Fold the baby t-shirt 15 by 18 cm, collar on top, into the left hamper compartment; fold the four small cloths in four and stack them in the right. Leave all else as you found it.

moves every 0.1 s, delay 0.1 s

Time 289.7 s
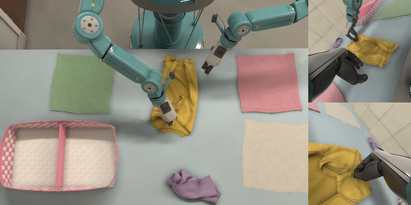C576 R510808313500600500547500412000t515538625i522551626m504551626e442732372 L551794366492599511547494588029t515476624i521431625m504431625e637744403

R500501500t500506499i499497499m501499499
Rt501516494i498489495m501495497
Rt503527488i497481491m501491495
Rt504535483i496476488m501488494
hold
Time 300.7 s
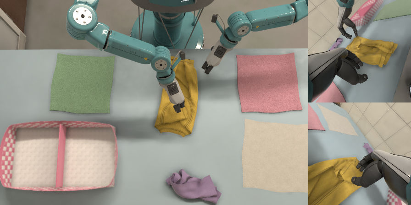C576 R516790327502600499539498408031t515524624i521570625m504570625e439721372 L551794366492599511547494588029t515476624i521431625m504431625e637744403

R484500527504502498500e479497506
R486501527503503499500
R487502529503504499500
R487503532503504498500
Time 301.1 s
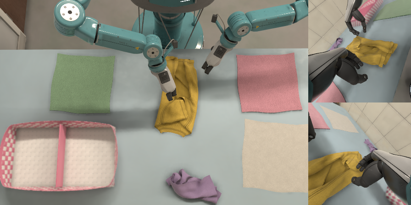C576 R509790340505600503534501406031t515524624i521570625m504570625e428720375 L551794366492599511547494588029t515476624i521431625m504431625e637744403

R487505534504504498500
R487506534504504499500e485504507
R488505532503504499500e488502506
R489505530502504499500e489503505
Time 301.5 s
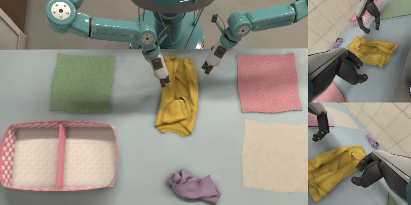C576 R504792353508599507529504404031t515524624i521570625m504570625e423722378 L551794366492599511547494588029t515476624i521431625m504431625e637744403

R490505527502503499500
R492504522503503499500
R495503516
R497502511501501500500
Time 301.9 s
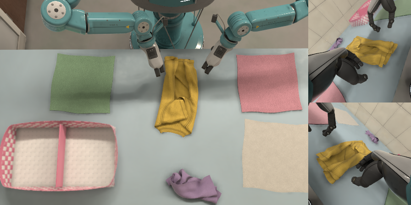C576 R500794365510599510525507403031t515524624i521570625m504570625e418724380 L551794366492599511547494588029t515476624i521431625m504431625e637744403

hold
hold
hold
R500500500 B497503500
B490510500
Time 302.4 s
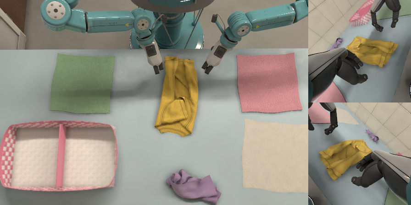C576 R500794366510599510524507403031t515524624i521570625m504570625e418724381 L551794366492599511547494588029t515476624i521431625m504431625e637744404

B483516500
B483516500
B491509500
hold
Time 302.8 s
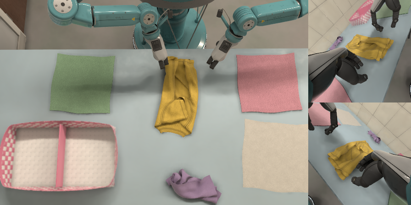C576 R506794372510599510524507403031t515524624i521570625m504570625e423724386 L557794372492599511547494588029t515476624i521431625m504431625e643744409

L498501498501500500500
hold
hold
hold
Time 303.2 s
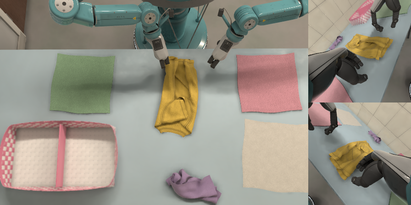C576 R506794372510599510524507403031t515524624i521570625m504570625e424724386 L557794372492599512547493588029t515476624i521431625m504431625e643744409

hold
R501500500 L496500500500499500500
R502501501499500499500 L490500500499498501500
R504502501 L483502500499497502500
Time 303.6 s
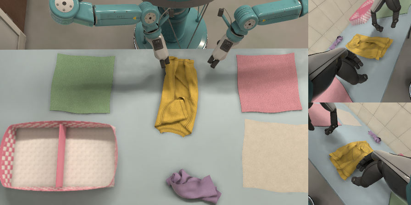C576 R506794372510599510524507403031t515524624i521570625m504570625e424724386 L557794372492599512547493588029t515476624i521431625m504431625e643744409

R505502501498500498500 L477502500499497502500
R507503501498500498500 L474503500498496502500
R507503502497500498500 L473503500498495502500
R506504501497501498500 L475504500498495502500
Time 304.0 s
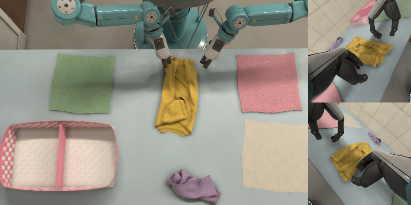C576 R509795373513599507524504403031t515524624i521570625m504570625e426727385 L546795372488599509542497591029t515476624i521431625m504431625e633751402

R505505502497500498500 L478505500497496502500
R505507502497500498500 L481507500497497502500
R505509502497500499500 L485510501497497502500
R504512501497500499500 L489512501497497502500
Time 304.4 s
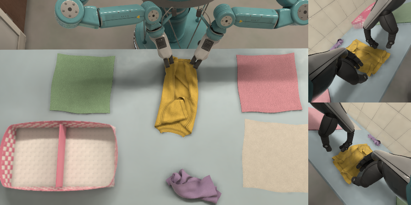C576 R511797373516599502524499403031t515524624i521570625m504570625e428732385 L537797372485599505537501593029t515476624i521431625m504431625e626758399

R502513501497500499500 L492512501497498501500e493509500
R501513501497500499500 L495512500497499501500e496506501
R500512501 L498512500
R500511500499500500500e503506500 L500512500499500500500
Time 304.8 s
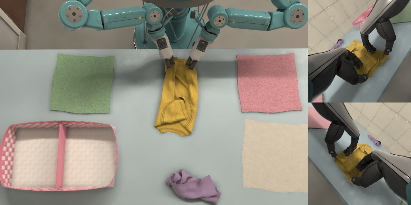C576 R512802373517599499524495403031t515524624i521570625m504570625e428736385 L534802372483599500534505594029t515476624i521431625m504431625e624761399

R500511500499500500500e503505500 L500511500499500500500
R500509499 L499509500
R500506499 L500506500
hold
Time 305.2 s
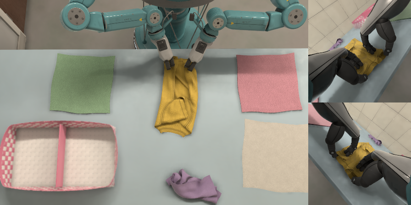C576 R512807373517599497524493403031t515524624i521570625m504570625e429739385 L534807372483599499534507594029t515476624i521431625m504431625e624763401

Rt500502500i500498500m500499500
Rt500506499i500496499m500498499
Rt501510498i500494498m500497499
Rt500507499i500495499
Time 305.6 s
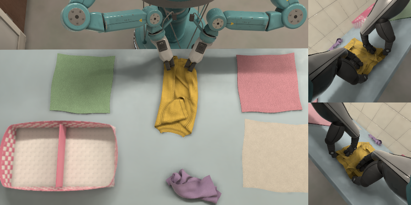C576 R512807373517599497524493403025t515527623i521567625m504568624e429739385 L534807372483599499534507594029t515476624i521431625m504431625e624763401

Rt500503500i500498500m500499500
Rt500499501i500501501 L500500499
Rt500497501m500499501
hold
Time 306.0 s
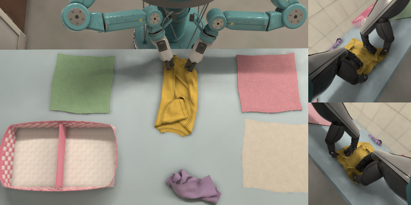C576 R512807373517599497524493403019t516532623i521565625m504567624e429739385 L534807372483599499534507594029t515476624i521431625m504431625e624763401

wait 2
Rt500499500
Rt500498501
R500501500
R500502500 L499502500
R500503500 L499503500
R500503500m500499500 L500503500
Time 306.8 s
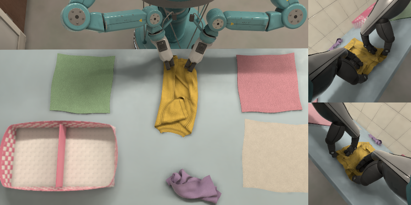C576 R512808373517599497524493403023t515528625i521565625m504566625e429739385 L534808372483599499534507594029t515476624i521431625m504431625e624763401

L500502500
R500502501 L500502500i500499500
L500502500
L500502500
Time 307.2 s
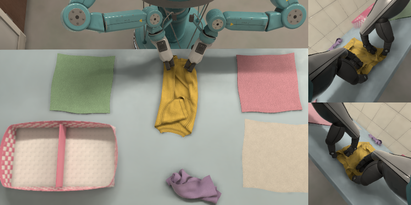C576 R512808373517599497524493403022t515528625i521565625m504566625e429739385 L533808372483599499534507594029t515476624i521431625m504431625e624764401

R500502500 Lm499499501
L500502500t500498500i500501500
Lt500494499i500504499m500501500
Lt501491499i500506499m500502500
Lt500494499i500504499
L500502500t500498500i500502500m500502500
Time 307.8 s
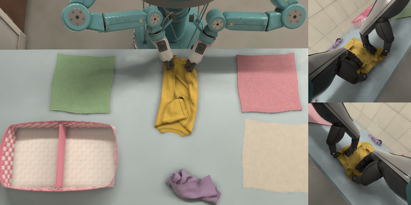C576 R512808373517599497524493403022t515528625i521565625m504565625e429739385 L533808372483599499534507594023t515471623i521434624m504432625e624764401

Lt500501500
Lt500502501i500499501
Lt500503501
Rt500505499i500497500m500498500 Lt500497500i500503500m500502500
Rt501515496i500491498m500495499 Lt501486496i500510497m500506499
R500503500t502525491i499484495m500492497 L500503500t502475490i499516494m500510497
Rt503526489i499483494m500490497 Lt503475490i499516494m500510497
